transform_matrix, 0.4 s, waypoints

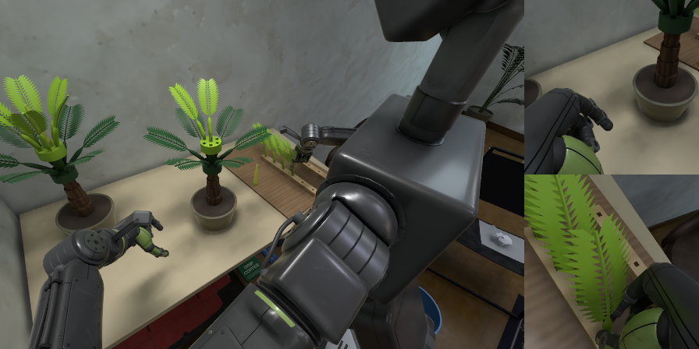R 375 -360 74, 9 24 -97, 32 -93 -20, 0, tips 15 36 124, 16 57 125, 6 44 69, -9 40 61, -20 40 55. L 395 252 208, -23 -44 -87, -88 47 -1, 40, tips 15 -9 124, 15 -85 125, 7 -43 74, -10 -40 66, -21 -39 59. Base. Camera 28 416 745, 40 -64 -66, -80 -60 9
right matrix: 0.944 0.316 0.090 0.375 0.287 -0.927 0.240 -0.360 0.160 -0.201 -0.966 0.074; gripper: 0.000; thumb: 0.015 0.036 0.124; index: 0.016 0.057 0.125; middle: 0.006 0.044 0.069; ring: -0.009 0.040 0.061; little: -0.020 0.040 0.055
left matrix: -0.414 -0.881 -0.231 0.395 -0.760 0.474 -0.444 0.252 0.500 -0.008 -0.866 0.208; gripper: 0.040; thumb: 0.015 -0.009 0.124; index: 0.015 -0.085 0.125; middle: 0.007 -0.043 0.074; ring: -0.010 -0.040 0.066; little: -0.021 -0.039 0.059
base: 0.000 0.000 0.000

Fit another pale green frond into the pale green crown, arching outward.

right matrix: 0.944 0.316 0.091 0.375 0.287 -0.927 0.240 -0.359 0.160 -0.201 -0.966 0.096; thumb: 0.016 0.047 0.120; index: 0.018 0.045 0.121; middle: 0.006 0.044 0.066; ring: -0.009 0.040 0.058; little: -0.020 0.040 0.053
left matrix: -0.414 -0.881 -0.230 0.396 -0.761 0.474 -0.444 0.252 0.500 -0.009 -0.866 0.208; thumb: 0.015 -0.008 0.124
